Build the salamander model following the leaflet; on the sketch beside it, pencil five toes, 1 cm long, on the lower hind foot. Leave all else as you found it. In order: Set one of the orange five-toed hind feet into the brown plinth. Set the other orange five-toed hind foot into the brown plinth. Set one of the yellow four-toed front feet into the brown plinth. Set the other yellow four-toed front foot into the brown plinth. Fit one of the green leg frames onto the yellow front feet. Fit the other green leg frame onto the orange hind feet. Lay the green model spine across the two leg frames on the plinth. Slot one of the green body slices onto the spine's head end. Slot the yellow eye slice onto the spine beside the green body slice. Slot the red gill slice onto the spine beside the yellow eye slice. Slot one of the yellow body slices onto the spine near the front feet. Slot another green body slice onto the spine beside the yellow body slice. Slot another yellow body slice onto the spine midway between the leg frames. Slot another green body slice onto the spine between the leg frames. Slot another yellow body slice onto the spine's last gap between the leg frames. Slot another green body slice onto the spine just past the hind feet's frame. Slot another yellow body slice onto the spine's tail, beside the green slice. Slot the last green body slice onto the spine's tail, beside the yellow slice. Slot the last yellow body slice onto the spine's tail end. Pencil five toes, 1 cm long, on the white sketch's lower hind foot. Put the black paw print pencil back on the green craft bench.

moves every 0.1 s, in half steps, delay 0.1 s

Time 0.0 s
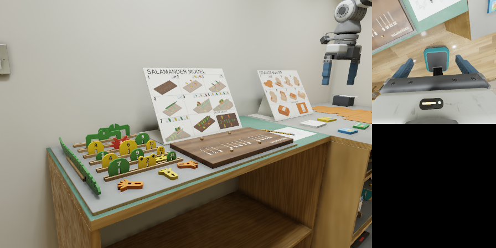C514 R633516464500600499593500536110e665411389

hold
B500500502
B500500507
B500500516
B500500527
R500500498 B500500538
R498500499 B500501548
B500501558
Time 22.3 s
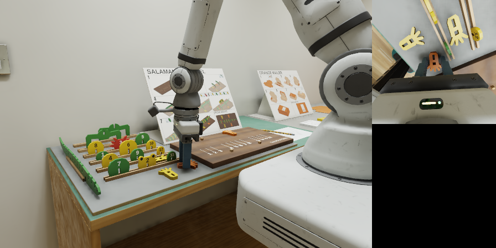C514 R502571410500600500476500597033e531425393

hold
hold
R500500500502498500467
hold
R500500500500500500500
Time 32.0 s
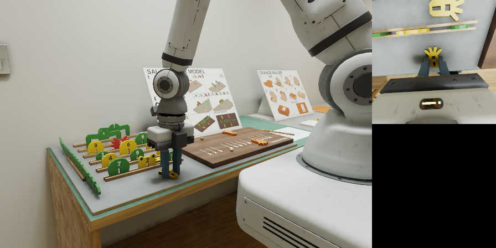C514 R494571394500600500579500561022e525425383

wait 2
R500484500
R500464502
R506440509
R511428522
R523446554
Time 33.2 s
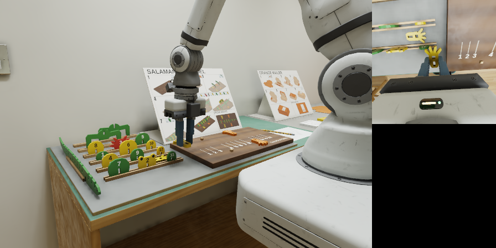C514 R504557421500600499579500561022e543419391

R542502605
R542500605
R543500603
R543502601
R535508586
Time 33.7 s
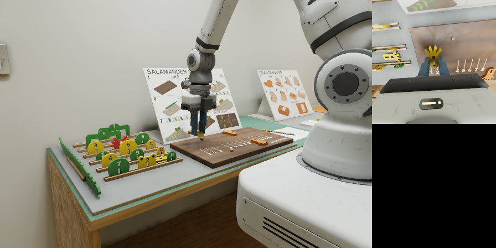C514 R515557447500600499579500561022e548422405

R526516566
R516522539502500500500
R507522519
R501518506
R500512500
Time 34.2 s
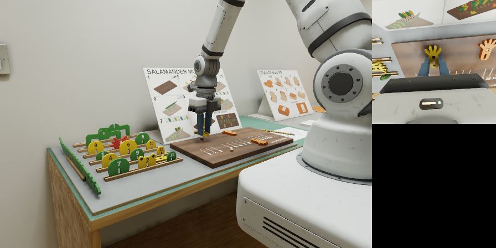C514 R518562457500600500579500561022e548427412

R502506500
hold
R500500500
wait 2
R500506498
R500514498
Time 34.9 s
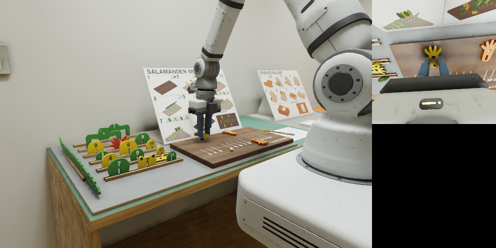C514 R518563457500600500579500561022e547427413

R500516498
R500514500
R500514500
R500518500498500500500
hold
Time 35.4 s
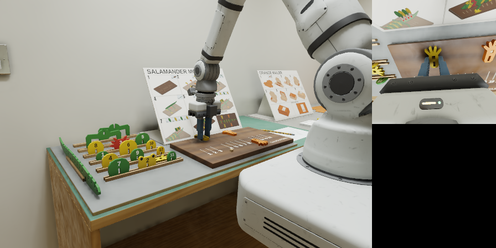C514 R518565457500600501579500561022e546428414

hold
hold
R500502500500500500511
hold
hold
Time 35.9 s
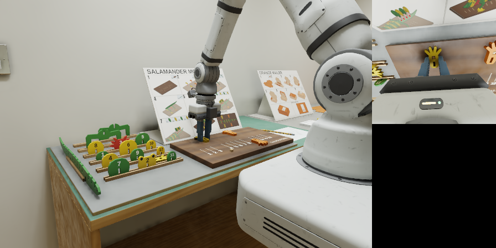C514 R518567457500600500579500561022e546429415

hold
hold
hold
R500478500
R497458495
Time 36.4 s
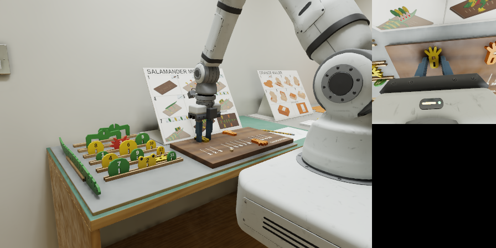C514 R518566457500600500579500561033e546429415

R477446475
R455450451500502500534
R436468431
R427488421
R424498416500502500500
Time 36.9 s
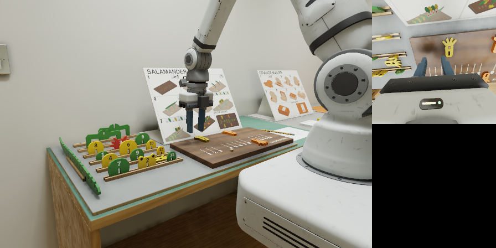C514 R507556444500600500580500560045e544423402

R422500416
R422500416498502500500
R425502419498502500500
R436516431
R452528448
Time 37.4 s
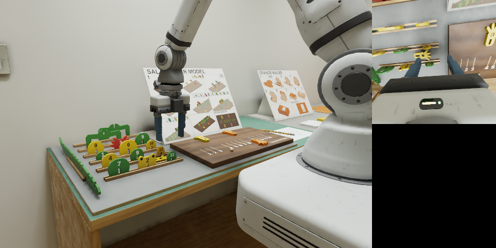C514 R488557423501600501581499559067e534423392

R473534472
R487530489
R497522497
R500512500
R500506500
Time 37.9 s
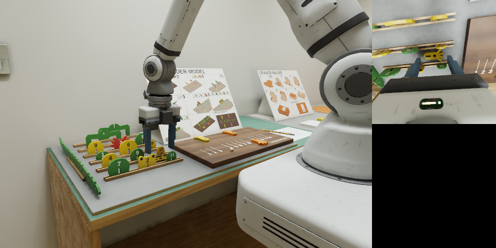C514 R484564419500600500581500559067e528427393

R500502500500502500500
hold
hold
hold
R502514500
R502528500500498500500
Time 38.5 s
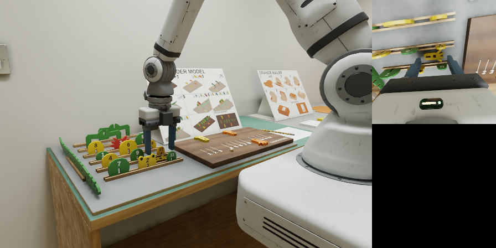C514 R484564419500600500581500558067e527428393

R500532500
R498524500
R500516498
R500510500
R500506500
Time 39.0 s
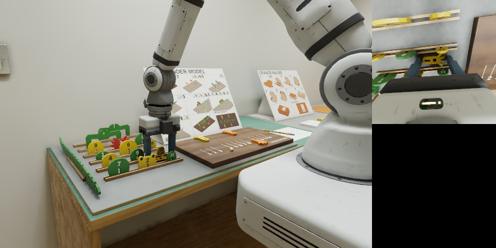C514 R484571419500600500581500559067e524431395

hold
hold
R502500500500500500460
R502500500500500500460
R500500500500500500460
hold
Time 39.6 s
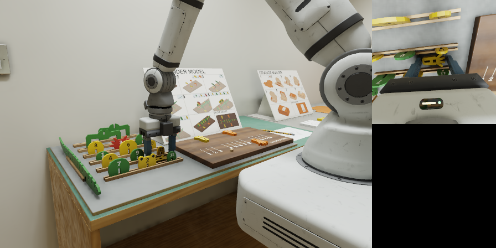C514 R484571419500600500581500559058e524431396

R500500500500500500460
R500500500500500500490
R500500500500500500490
R500500500500500500490
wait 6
R500482500
R502460500
R506432501500504502500
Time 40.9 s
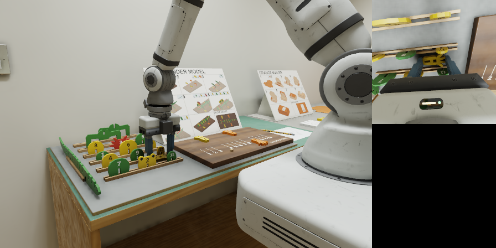C514 R484568419500600500581500559057e526429394

R511420502500508500500
R526440504498520500500
R539472509498532500500
R546492511500538500500
R548498511500538498500
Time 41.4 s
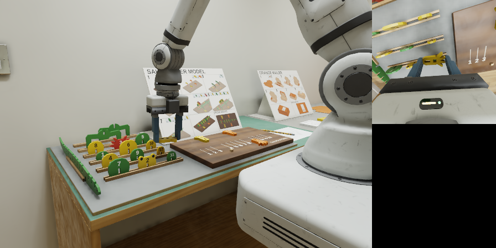C514 R491556421499600500591501541057e537421391

R549500509500540498500
R548500511500540500500
R548500511500538500500
R547500509500538500500
R548500511502540500500
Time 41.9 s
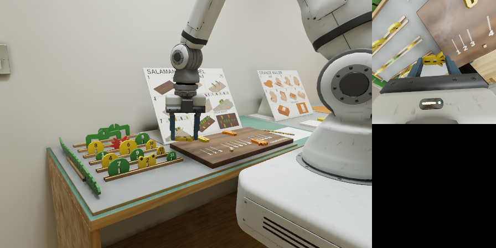C514 R504556423500600499600501506057e544418392

R550500511501538498500
R547500509500538500500
R547500509500538500500
R548500511500540500500
R548498511500540500500
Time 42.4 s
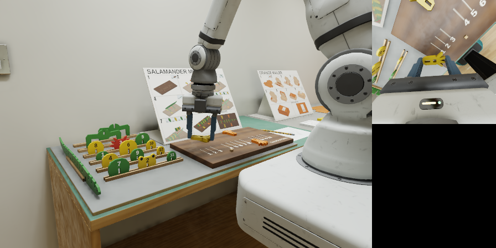C514 R516556426500600500596500471057e550416393

R548500511500538500500
R548500511500538498500
R547500509500538498500
R547500509500538500500
R547500509502538500500
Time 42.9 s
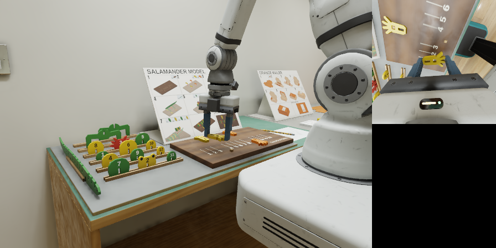C514 R529556429500600500580500440057e556415394

R548502511502538500500
R540510511500534500500
R532522507500526500500
R519528504500516498500
R508528500
